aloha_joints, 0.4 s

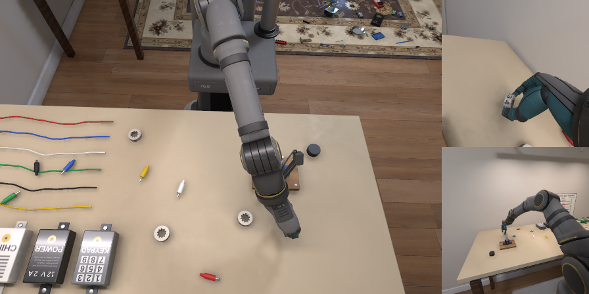R joints 4 47 23 72 2 30 -12, 631 173 42, -9 17 -98, 93 37 -2, 18, tips 13 17 104, 12 59 106, 5 38 53. Torso joints 470. Base. Camera 786 17 677, -48 0 -88, -4 100 2
[0.067, 0.816, 0.396, 1.250, 0.032, 0.527, -0.215, 0.23, 0.013, 0.017, 0.104, 0.012, 0.059, 0.106, 0.005, 0.038, 0.053, 0.470, 0.000, 0.000, 0.000]

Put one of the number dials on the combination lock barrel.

[-0.334, 0.754, 0.015, 1.276, -0.245, 0.488, 0.120, 0.04, 0.014, 0.031, 0.102, 0.014, 0.045, 0.102, 0.005, 0.038, 0.053, 0.470, 0.000, 0.000, 0.000]
